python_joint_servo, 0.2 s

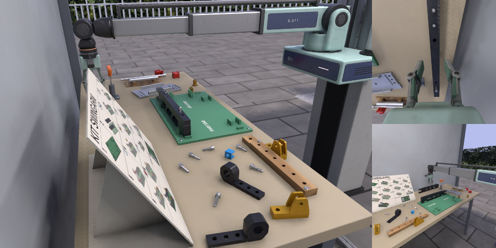R joints 8 90 261 261 0 -90 -101, 1021 -131 905, -1 0 -100, 100 6 -1, 48. Torso joints 642. Base. Camera 1010 989 1237, -28 -86 -43, -95 32 -3
arm.servo_j([0.135, 1.572, 0.261, 0.261, 0.003, -1.579, -1.764])
arm.gripper.move(0.048)
torso.move(0.642)
base.move(0.000, 0.000, 0.000)

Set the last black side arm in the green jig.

arm.servo_j([0.136, 1.563, 0.262, 0.262, 0.001, -1.566, -1.765])
